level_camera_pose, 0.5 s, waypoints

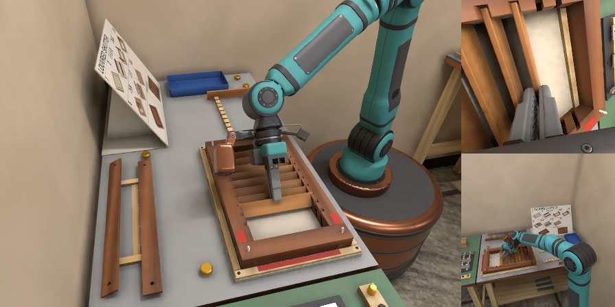R 114 555 547, 15 77 -63, 18 -64 -74, 5. Camera 607, 1 62 78, 100 -2 0
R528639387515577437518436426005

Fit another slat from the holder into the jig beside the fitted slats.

R529640386515577437518436426000
